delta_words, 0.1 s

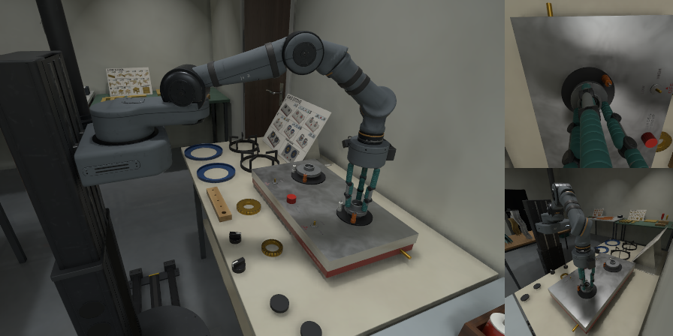R 319 465 700, 1 100 0, -47 0 -88, 39. Base. Camera 588, 0 45 89, 100 -1 0

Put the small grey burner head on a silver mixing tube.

R right 0 tipaway 0 open 10 B500500500
